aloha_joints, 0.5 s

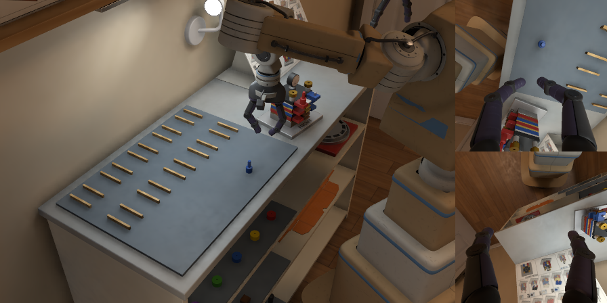R joints 132 10 -115 96 -69 38 84, 387 -136 267, 0 0 -100, 0 100 0, 126, tips 0 -74 146, 0 74 147. L joints 119 57 -127 124 -70 4 18, 315 359 113, 0 0 -100, 72 70 0, 19, tips 0 18 146, 0 -17 147. Torso joints 503. Base. Camera -529 1000 871, 67 -41 -62, -53 -85 0
[2.073, 0.994, -2.225, 2.169, -1.220, 0.074, 0.307, 0.15, 0.000, 0.018, 0.146, 0.000, -0.017, 0.147, 2.306, 0.172, -2.012, 1.669, -1.202, 0.668, 1.463, 1.00, 0.000, -0.074, 0.146, 0.000, 0.074, 0.147, 0.503, 0.000, 0.000, 0.000]

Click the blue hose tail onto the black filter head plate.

[2.068, 0.968, -2.219, 2.168, -1.221, 0.079, 0.331, 0.15, 0.000, 0.019, 0.146, 0.000, -0.017, 0.147, 2.303, 0.187, -2.021, 1.671, -1.199, 0.665, 1.450, 1.00, 0.000, -0.074, 0.146, 0.000, 0.074, 0.147, 0.503, -0.017, 0.058, 0.000]
